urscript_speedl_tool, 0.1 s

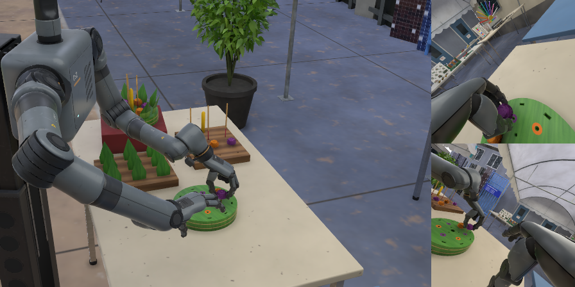R -20 866 1194, 31 87 39, 69 -49 54, 96, tips 17 -13 122, 29 106 123, 6 107 125, -18 107 121. L 48 948 1445, 0 100 -1, -100 0 4, 27, tips 17 -25 123, 25 -69 124, 6 -69 124, -14 -43 56. Base. Camera 1038, 1 47 88, 100 -3 0

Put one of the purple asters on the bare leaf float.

speedl(in_tool([0.000, 0.000, 0.000, 0.00, 0.00, 0.00]), a=5) # right
rq_move(0) # right
set_thumb([0.000, 0.000, 0.000]) # right
set_index([0.000, 0.000, 0.000]) # right
set_middle([0.000, 0.000, 0.000]) # right
set_ring([0.000, 0.000, 0.000]) # right
speedl(in_tool([0.001, 0.000, 0.023, 0.00, 0.00, 0.00]), a=5) # left
rq_move(221) # left
set_thumb([0.000, 0.000, 0.000]) # left
set_index([0.000, 0.000, 0.000]) # left
set_middle([0.000, 0.000, 0.000]) # left
set_ring([0.000, 0.000, 0.000]) # left
set_base([0.000, 0.000, 0.00])
